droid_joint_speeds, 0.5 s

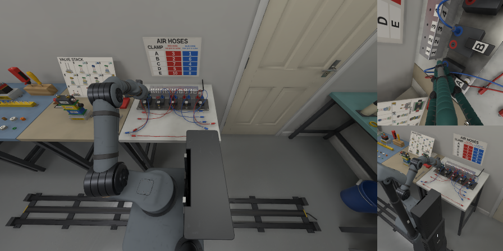R joints 9 76 50 78 -31 8 61, 261 -682 935, 1 -72 -69, -86 35 -37, 15. Torso joints 720. Base. Head -89 52. Camera -59 94 1547, 1 -62 -79, -100 -1 0

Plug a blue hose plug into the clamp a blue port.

[-0.07, 0.07, 0.09, -0.08, -0.04, -0.01, 0.05, 1.00, 0.000, 0.000, 0.000, 0.000, 0.00, 0.00]
